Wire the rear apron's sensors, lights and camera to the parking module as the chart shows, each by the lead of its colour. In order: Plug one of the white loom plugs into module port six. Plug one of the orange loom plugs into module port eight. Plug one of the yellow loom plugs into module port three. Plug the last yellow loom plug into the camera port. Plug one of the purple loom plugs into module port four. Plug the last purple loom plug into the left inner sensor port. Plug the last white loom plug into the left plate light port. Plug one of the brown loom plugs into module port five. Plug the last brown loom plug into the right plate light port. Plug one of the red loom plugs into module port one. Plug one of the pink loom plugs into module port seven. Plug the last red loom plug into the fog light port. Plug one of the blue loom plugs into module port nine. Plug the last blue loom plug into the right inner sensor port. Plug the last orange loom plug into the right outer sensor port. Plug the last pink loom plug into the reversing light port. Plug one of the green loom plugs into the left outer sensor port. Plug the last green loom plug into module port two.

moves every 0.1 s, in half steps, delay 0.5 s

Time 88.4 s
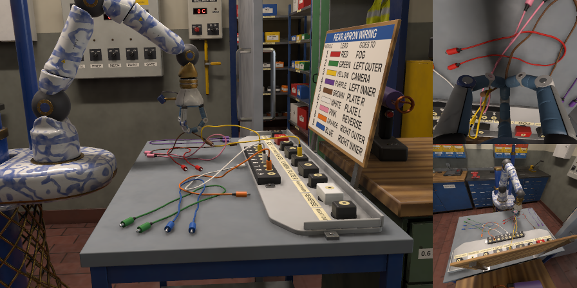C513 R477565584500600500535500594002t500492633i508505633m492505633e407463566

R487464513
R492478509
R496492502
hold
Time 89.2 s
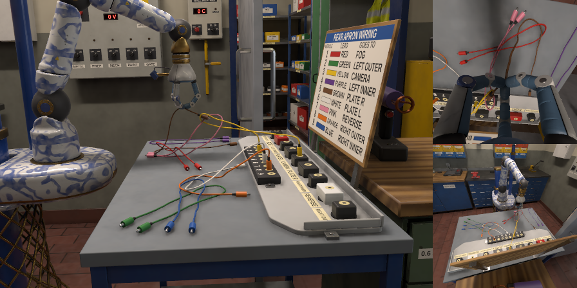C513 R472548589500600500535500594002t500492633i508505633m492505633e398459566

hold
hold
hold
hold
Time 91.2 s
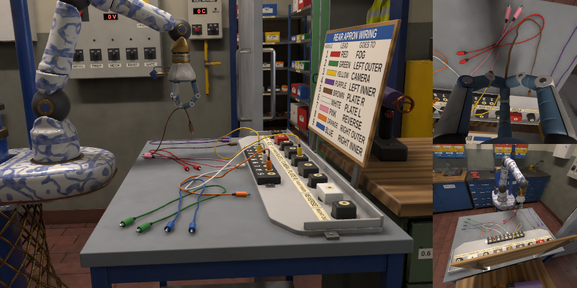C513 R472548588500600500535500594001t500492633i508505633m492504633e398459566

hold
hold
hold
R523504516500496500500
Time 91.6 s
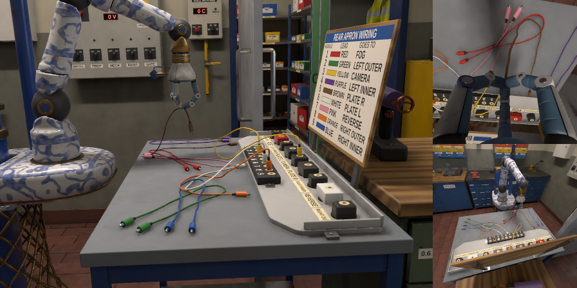C513 R472548588500600500535500594001t500492633i508505633m492504633e398459566

R547510534500490500500
R566520545500478500500
R571528548501466498500
R571536546501456498500
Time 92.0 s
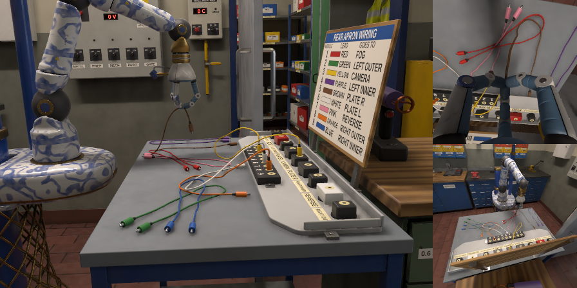C513 R472548588500600500535500594001t500492633i508505633m492504633e398459566

R568546542501450498500
R562558537501446498500
R551568532501444498500
R526578522502446497500
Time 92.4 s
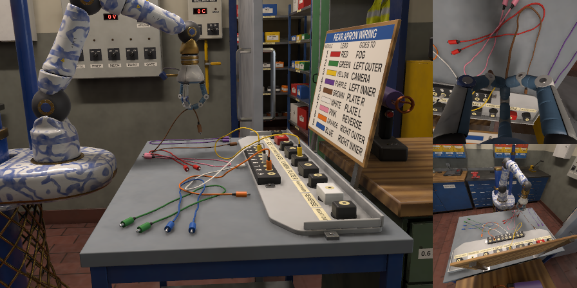C513 R482551596500600499524501597001t500492633i508505633m492504633e412465569

R501584513502452497500
R476578503501462498500
R461566500501472498500
R461546497501484498500
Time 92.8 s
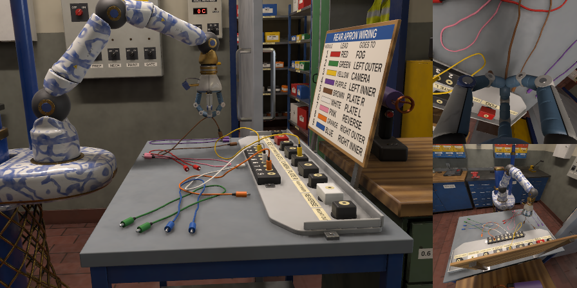C513 R496562604500600499486501599001t500492633i508505633m492504633e428477572

R469530496500494500500
R484516499
R496504499
hold
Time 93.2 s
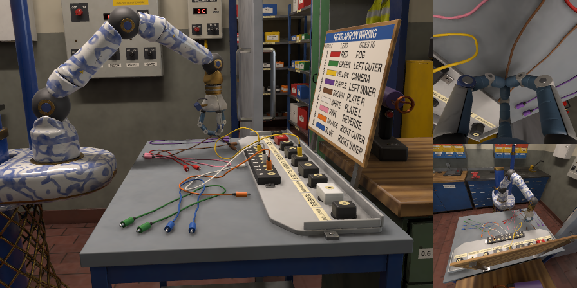C513 R495580607500600500455500589001t500492633i508505633m492504633e431480572

hold
hold
hold
R500508507i494496496
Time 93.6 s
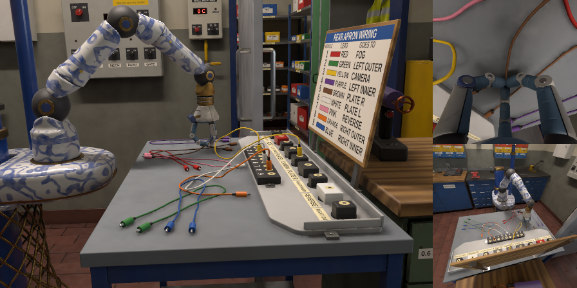C513 R490585607501600500451500587001t500492633i508505633m492504633e431479571

R498514513t500504497m505497496
R499512512t500496501i501500500m498501500
Rt500482506i515508505m485509505
Rt500471508i524514508m475514508
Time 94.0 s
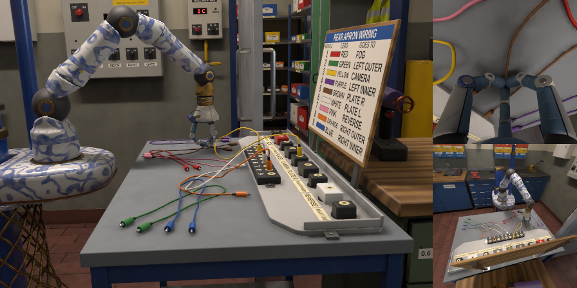C513 R490585606501600500451500587001t500492633i508505633m492504633e431479571

Rt500475505i523513506m477513506
Rt500486502m486508503
hold
hold
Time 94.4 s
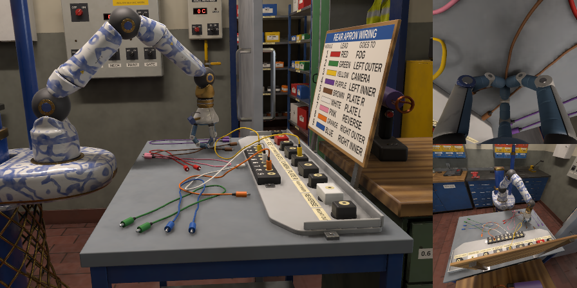C513 R490588608500600500451500587004t500490634i509505633m491505633e432480573

hold
hold
R498498499
R502490494
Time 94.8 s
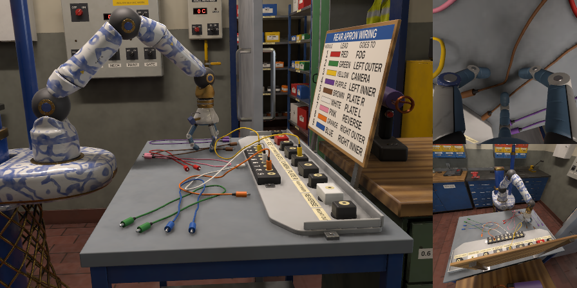C513 R490588608501600500451500587059t500462641i533519641m467519641e432480573

R506478492
R505462493
R503450499t500502498i497498497m502499497
R502446516t500505494i495497494m504498494
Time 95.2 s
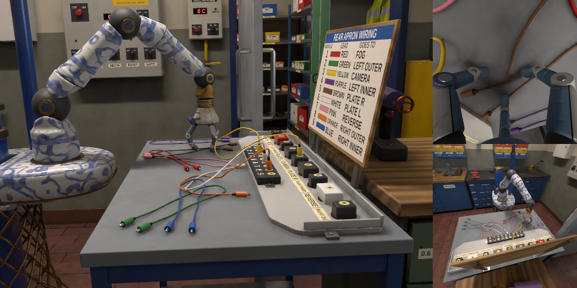C513 R490587608501600500451500587062t500461641i534520641m466519641e431480572

R504448534t500508492i494496493m506497492
R510452546t500510494i492495495m509495494
R516460547500498500500i497498497m504498497
R511478530i497499499m503498499
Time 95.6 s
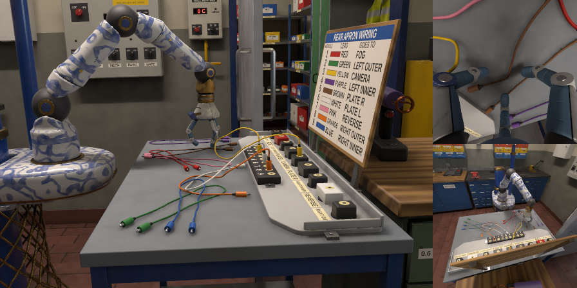C513 R491580607501600500451500587060t500462640i533519640m467519640e429478571

R505494511t500498503i498499499m502499499
Rt500494504i495497498m504498498
R500500500t500496500i498499500m502499500
Rt500502498
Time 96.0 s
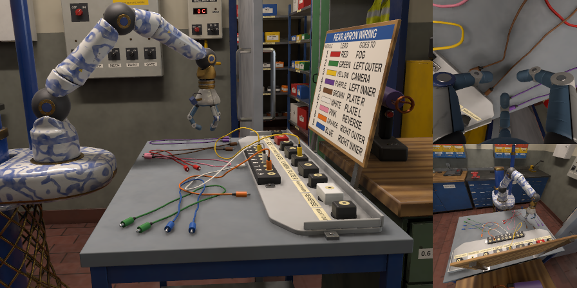C513 R493569616501600500451500587040t500473632i525514633m475514632e428478575

R501494503t500508497i499500501
R506476509i496498501m503498501
R514458522500504500500t500505500
R531468547500514500500t500503500i497498500m504498500
